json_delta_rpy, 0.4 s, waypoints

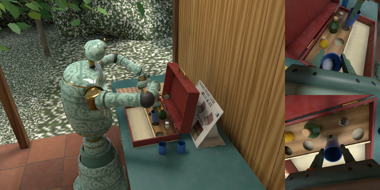R 454 -117 130, 0 0 -100, -1 -100 0, 51. L 462 123 131, 18 -68 -71, -97 -25 -1, 51. Base. Camera 152 -1531 1155, 13 85 -52, 98 -19 -6

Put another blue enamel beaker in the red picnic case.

{"right": {"position": {"x": 0.9, "y": 0.3, "z": -7.4}, "rotation": {"roll": -0.1, "pitch": -0.2, "yaw": 0.0}, "grip": 0.37}, "left": {"position": {"x": -0.8, "y": -3.3, "z": -5.4}, "grip": 0.37}, "base": {"forward": 0.1, "left": -0.2, "turn_left": 0.0}}
